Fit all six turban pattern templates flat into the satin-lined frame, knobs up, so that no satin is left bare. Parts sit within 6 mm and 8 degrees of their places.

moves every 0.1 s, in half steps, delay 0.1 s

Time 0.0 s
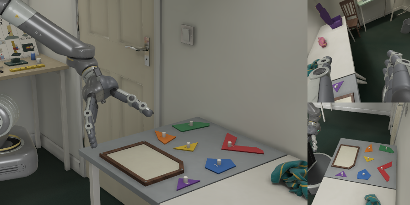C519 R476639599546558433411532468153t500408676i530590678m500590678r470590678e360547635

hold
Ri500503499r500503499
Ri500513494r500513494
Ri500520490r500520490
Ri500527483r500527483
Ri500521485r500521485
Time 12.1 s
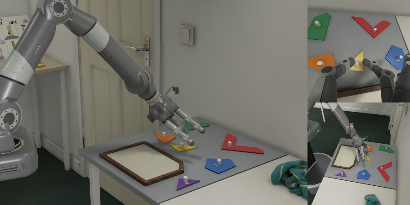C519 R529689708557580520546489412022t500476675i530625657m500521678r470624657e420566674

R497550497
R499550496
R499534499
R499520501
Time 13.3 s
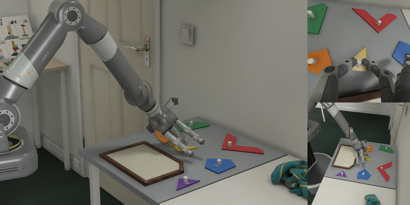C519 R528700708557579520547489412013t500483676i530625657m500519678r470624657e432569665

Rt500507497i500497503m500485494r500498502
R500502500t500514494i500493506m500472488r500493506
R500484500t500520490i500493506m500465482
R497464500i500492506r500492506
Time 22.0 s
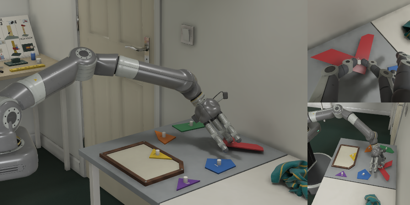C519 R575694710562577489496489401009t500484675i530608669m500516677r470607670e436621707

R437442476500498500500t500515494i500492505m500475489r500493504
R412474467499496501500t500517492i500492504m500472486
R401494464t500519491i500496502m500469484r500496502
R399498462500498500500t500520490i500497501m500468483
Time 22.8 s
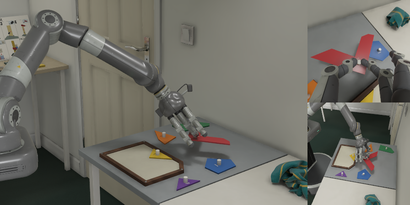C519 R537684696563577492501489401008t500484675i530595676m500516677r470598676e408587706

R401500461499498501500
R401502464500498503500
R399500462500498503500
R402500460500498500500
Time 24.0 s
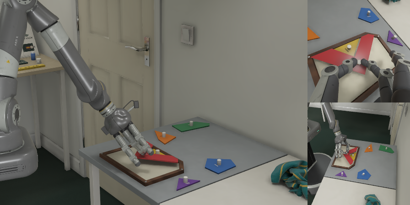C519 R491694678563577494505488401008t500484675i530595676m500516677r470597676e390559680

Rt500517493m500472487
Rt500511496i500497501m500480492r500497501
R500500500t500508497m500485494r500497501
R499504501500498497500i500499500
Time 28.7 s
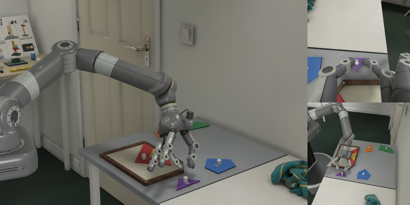C519 R528689637526580447419488443021t500477676i530619662m500521678r470620661e421616715

Ri500503497r500503497
R499508499r500503497
R499532499i500501499r500506495
R500548500
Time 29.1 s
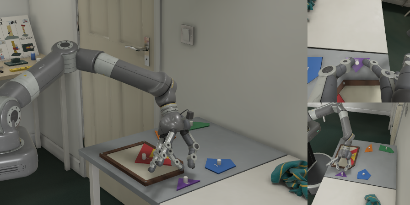C519 R528689637526580447419488442021t500477676i530624657m500521678r470618663e421616715

R499544501r500505496
R499530501r500503497
R500518500
R500510500t500506500m500495500
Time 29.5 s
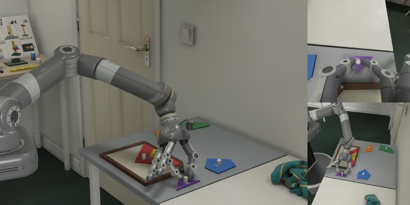C519 R527698637526580446419488442021t500477676i530625657m500521678r470623658e422621716

R500504500
Rt500506500m500495500
Rt500506500m500499500
R500502500t500503499m500495498
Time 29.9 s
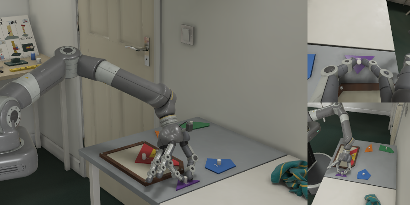C519 R528699637527580447419489442013t500482676i530625657m500518679r470625657e422622716

Rt500510495i500496504m500482492r500495504
Rt500517491i500493506m500470485r500493506
Rt500520490i500493506m500467483r500492506
Rt500514494i500492506m500475489r500492506
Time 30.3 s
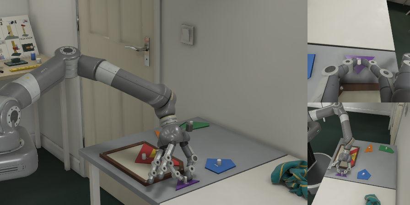C519 R528700637527580447419488442009t500484675i530620661m500516677r470620661e422622716

R500492500t500508497i500492506m500484494r500492506
R500472500i500492506r500492505
R497452503500496500500i500492505r500492505
R491438511500488500500i500492505r500492505
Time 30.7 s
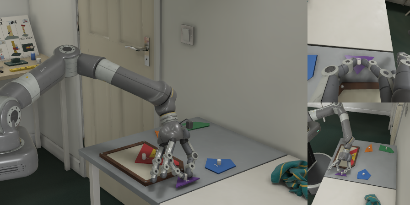C519 R528696637527580447419488442010t500484675i530611668m500516678r470609668e422620716

R485438516500478500500i500493504r500492505
R482458519500470500500t500511495i500493504m500481492r500492505
R482478522500466500500t500514494m500477490r500492504
R482490522500464500500t500516493i500496502m500474488
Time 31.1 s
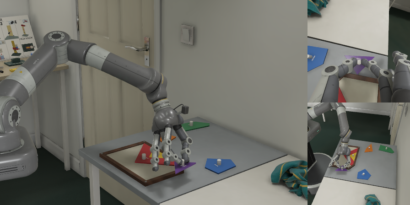C519 R524685641536580453432489428009t500484675i530602673m500516678r470600674e414607715

R482494522500464500500t500518492i500497501m500471486
R481496521500464500500t500520491m500468484r500498501
R482498522500464500500t500521490i500497501m500467483
R484500521500464500500i500497501
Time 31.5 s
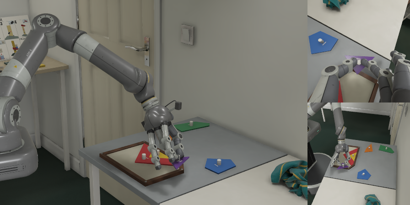C519 R521684646548580465454488412008t500484675i530598675m500515678r470595676e406591709

R484500521500464500500
R482500519501464501500
R481500521501464501500
R484500521501464501500
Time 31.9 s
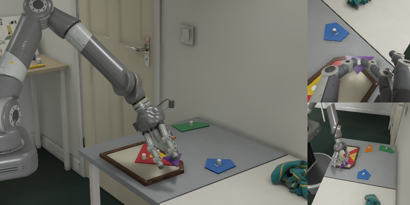C519 R517684651556580479481488403008t500484675i530595676m500515677r470595676e403571693

R485500519501466499500
R488498514501472499500
R491496511501478501500
R491500514501482501500
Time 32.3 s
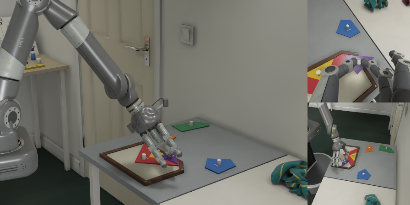C519 R514684655559580493504488401008t500484675i530595676m500515677r470595676e406556667

R491502511501484501500
R493500507501484501500
R493498510500484500500
R493498510500484500500
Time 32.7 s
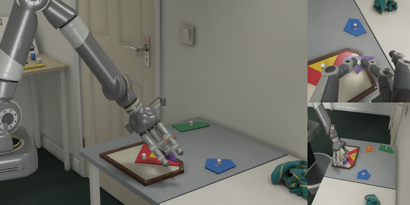C519 R512684658559580500517488402008t500484675i530595676m500515677r470595676e408553654

R493500510501484501500
R494500508503484500500
R493498510503484500500
R493498510500482500500
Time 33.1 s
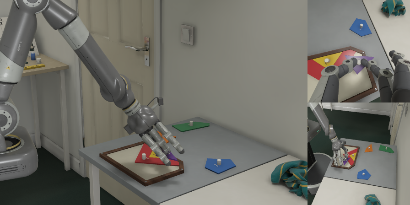C519 R511684660559580508528488405008t500484675i530595676m500515677r470595676e409551644

R493498510500482500500
R494500511501484501500
R493500510501484501500
R492500512500482500500t500519491i500499501m500470485r500499500
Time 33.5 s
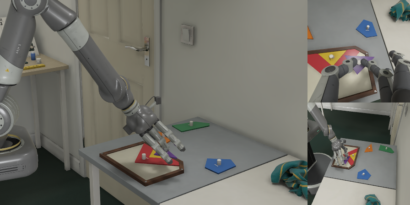C519 R509684662557581515540488409008t500484675i530595676m500515677r470595676e410551635

R493500510500482500500t500516493m500475488
R493500510501482501500t500519491m500470485
R492500512503478500500t500521490m500467483
R492500515501476499500r500501500
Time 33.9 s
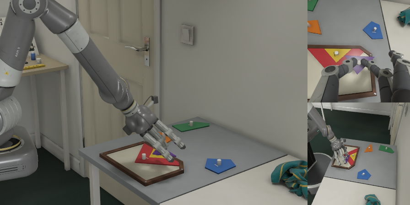C519 R507684665554581523553488416008t500484675i530594677m500515678r470594677e411552626

R490500515500474500500i500500499
R488500519501468501500
R487500521501464501500
R488500519503464500500
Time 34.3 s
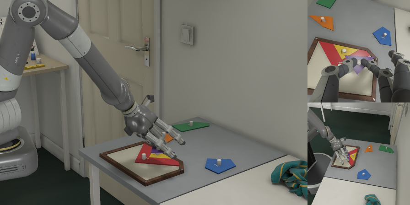C519 R505684669548581534570488429008t500484675i530594676m500515677r470595676e414554614

R488500522501462499500
R487500521500462500500
R485500522501464501500
R486500524501464501500
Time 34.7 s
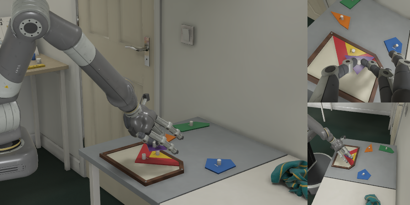C519 R501684674537581546587488452008t500484675i530594676m500515677r470595676e417560599

R488500522501462501500
R487500521500462500500
R485502522500464500500
R485502525501464501500
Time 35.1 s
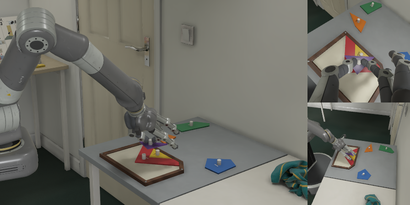C519 R498684679522581555597488478008t500484675i530594676m500515677r470595676e423568589

R486500524501464501500
R488500522500464500500
R486500524500464500500
R486500526501462501500
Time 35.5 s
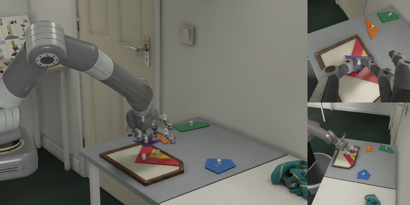C519 R494684684506581559599488506008t500484675i530594676m500515677r470595676e429576584

R488500525500462500500
R488500525500464500500
R485500525500464500500
R482502528500464500500
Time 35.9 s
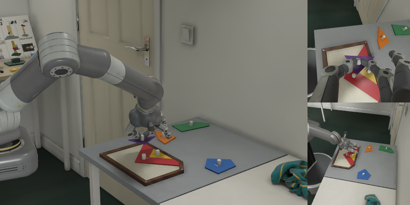C519 R491684690489580558593488534008t500484675i530594676m500515677r470595676e438583584

R480504535499468501500
R476512542499476501500
R473522541500486500500t500519491m500470485r500499500
R481526529t500513494i500498501m500478490r500498501
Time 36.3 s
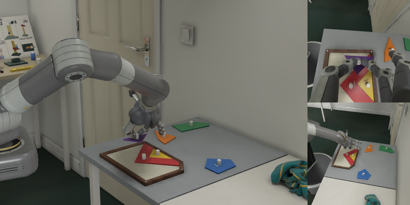C519 R486686698476581554584489553008t500484675i530594676m500515677r470595676e446588589

R491526514t500509496m500485494r500498501
R496516504i500499501r500499500
Ri500501500r500500499
R500500500500500500500r500501499
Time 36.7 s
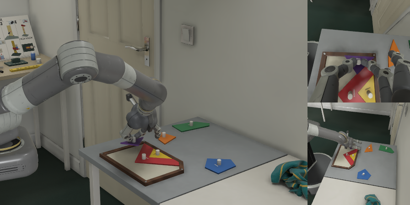C519 R484690700476580554583489554009t500483675i530593677m500516678r470592677e449590591

hold
R500502500
R500512500499496499500
R501524501500494497500
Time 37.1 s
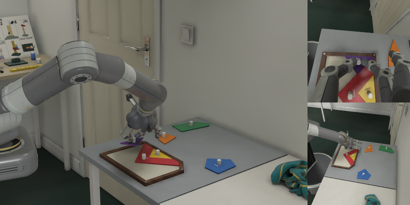C519 R484691700475581553583489555009t500483675i530594677m500516678r470593676e449591592

R501526501
R500522500499500499500
R499516501
R499512501
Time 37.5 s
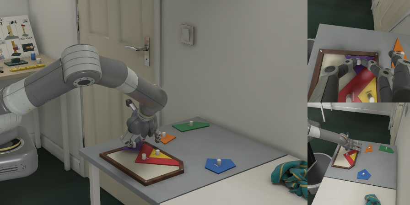C519 R484696701475581553582488556009t500483675i530594677m500516678r470593676e451593592

R501506504
R503502506
R503502506
R501504501e504510496
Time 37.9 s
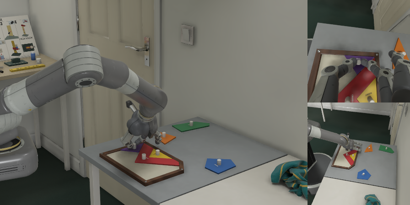C519 R484698702475581553582488556009t500483675i530594677m500515678r470593676e452594593

Rt500511495i500501500m500484493r500501500e503510494
Rt500513495m500480492
R500502500t500516494m500477490r500501500
Rt500518493m500474488
Rt500514494m500479491
Rt500504498m500492497
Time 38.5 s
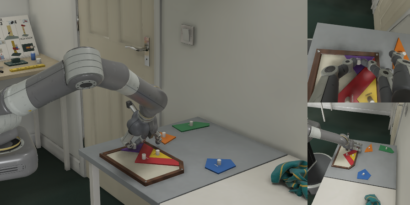C519 R484698702475581553582488556010t500483675i530595676m500516678r470595676e453595593

R500500500t500499500m500501500
Rt500497500m500502500
R500498500t500499500m500500499
Rt500499500m500501500
R500496500t500494500i500505497m500506500r500505498
R500494500t500489500i500517491m500510500r500516491
R500490500t500491500i500520488m500507500r500520488
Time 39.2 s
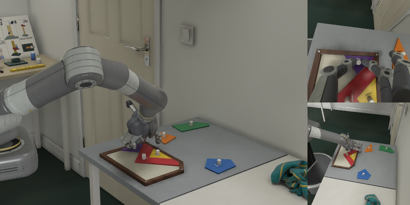C519 R484697702475581553582488556016t500480676i530596676m500519678r470596676e452595592

R500478500t500495500i500516489r500516490
R503466503i500513490r500513490
R514456517500504500500i500510492r500510492
R530452535501512501500
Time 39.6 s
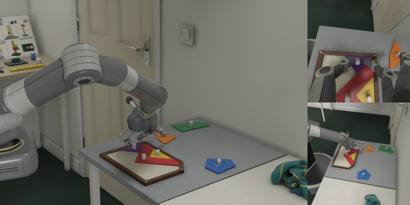C519 R484692702476581553582488556031t500472676i530617663m500526678r470617663e451592593

R546466553501522501500i500503497r500504497
R557486562501530501500t500504500i500502498m500497500r500502498
R561498569501534501500m500496500
R561500569503536500500t500504500m500496500
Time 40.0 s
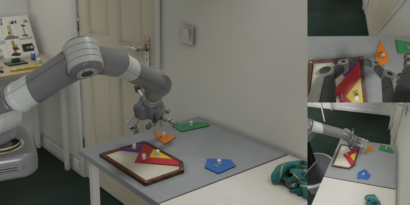C519 R494685712483581556590489543030t500472676i530624657m500525678r470624657e452589600

R558500566504534499500t500504499i500499501m500493498r500499501
R556502560504532499500t500502500i500501500m500499500r500501500
R549508553501528499500t500505499i500498502m500493498r500498502
R538512544501520499500t500499500i500501500m500502501r500501500
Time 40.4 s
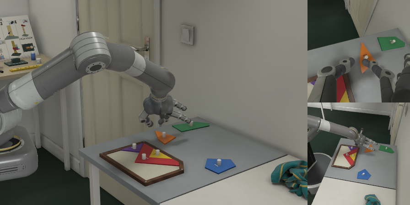C519 R507685727497580560598489519020t500477675i530624657m500519677r470624657e456588613

R527514529501512499500t500503499i500498502m500496499r500498502
R518516516t500498501i500501499m500504502r500501499e512516513
R508512509t500499501m500503501
hold
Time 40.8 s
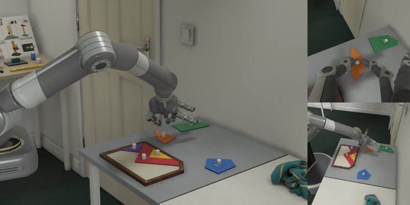C519 R513688734502579561599490510017t500478675i530623659m500518677r470623658e459591620

hold
Ri500503497r500503497
R500504497
R499524499
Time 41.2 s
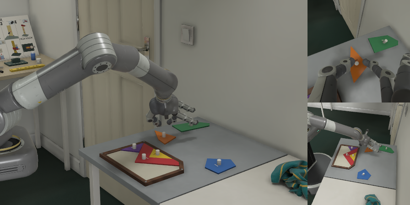C519 R513689735503579561599489510021t500477676i530623659m500521678r470623659e459591620

R499546499
R499548499
R500536497
R499520499
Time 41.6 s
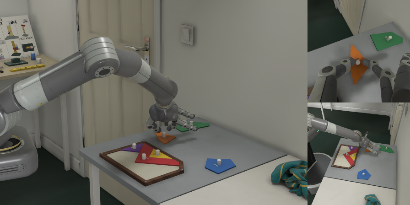C519 R513697734503579561599489510022t500477676i530622659m500521678r470622659e462595621

R499510501t500504500i500502498m500496500r500502498
R499506501t500505500m500495500
R500504500t500505500
Rt500505500m500501500
